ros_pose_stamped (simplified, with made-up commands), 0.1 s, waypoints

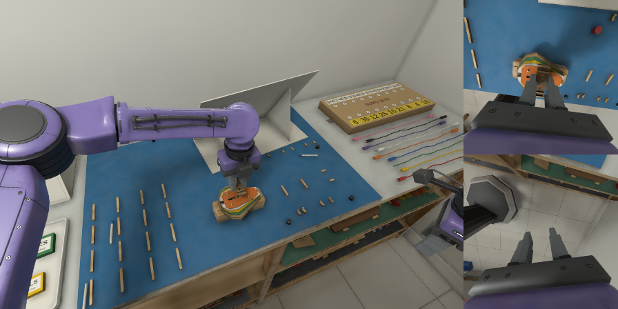R 359 -400 146, 0 0 -100, 74 -67 0, 35. L 503 12 123, 0 1 -100, 42 -91 0, 21. Base. Camera 130 5 623, 69 4 -72, 6 -100 0
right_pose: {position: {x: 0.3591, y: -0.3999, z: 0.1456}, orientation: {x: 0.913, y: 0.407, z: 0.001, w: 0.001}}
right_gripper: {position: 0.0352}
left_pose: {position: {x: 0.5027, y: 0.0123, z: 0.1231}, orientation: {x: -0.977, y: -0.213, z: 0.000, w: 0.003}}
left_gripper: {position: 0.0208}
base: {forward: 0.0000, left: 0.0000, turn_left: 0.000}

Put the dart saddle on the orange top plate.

right_pose: {position: {x: 0.3583, y: -0.3998, z: 0.1458}, orientation: {x: 0.911, y: 0.413, z: 0.002, w: -0.001}}
left_pose: {position: {x: 0.5023, y: -0.0137, z: 0.1091}, orientation: {x: -0.976, y: -0.217, z: 0.002, w: -0.003}}
left_gripper: {position: 0.0110}
